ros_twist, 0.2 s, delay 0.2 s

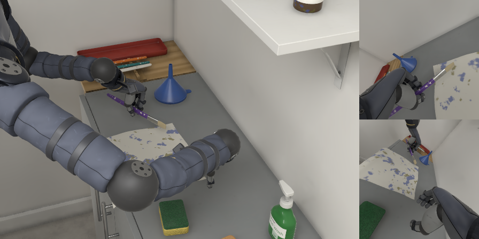R 541 -209 93, 1 2 -100, 26 96 2, 46, tips 15 17 124, 21 78 125, 4 77 125, -12 78 122, -28 80 109. L 453 169 65, 0 3 -100, -90 -45 -1, 3, tips 15 -35 123, 21 -53 125, 4 -55 125, -12 -49 122, -27 -51 110. Base. Camera 92 -1164 1067, 29 75 -60, 94 -35 1

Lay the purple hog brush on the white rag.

right_twist: {linear: {x: 0.000, y: 0.000, z: 0.000}, angular: {x: 0.00, y: 0.00, z: 0.00}}
right_gripper: {position: 0.046}
right_thumb: {thumb_x: 0.000, thumb_y: 0.000, thumb_z: 0.000}
right_index: {index_x: 0.000, index_y: 0.000, index_z: 0.000}
right_middle: {middle_x: 0.000, middle_y: 0.000, middle_z: 0.000}
right_ring: {ring_x: 0.000, ring_y: 0.000, ring_z: 0.000}
right_little: {little_x: 0.000, little_y: 0.000, little_z: 0.000}
left_twist: {linear: {x: -0.002, y: -0.243, z: -0.023}, angular: {x: -0.11, y: 0.16, z: -0.92}}
left_gripper: {position: 0.003}
left_thumb: {thumb_x: 0.000, thumb_y: 0.000, thumb_z: 0.000}
left_index: {index_x: 0.000, index_y: 0.000, index_z: 0.000}
left_middle: {middle_x: 0.000, middle_y: 0.000, middle_z: 0.000}
left_ring: {ring_x: 0.000, ring_y: 0.000, ring_z: 0.000}
left_little: {little_x: 0.000, little_y: 0.000, little_z: 0.000}
cmd_vel: {linear: {x: 0.000, y: 0.000}, angular: {z: 0.00}}
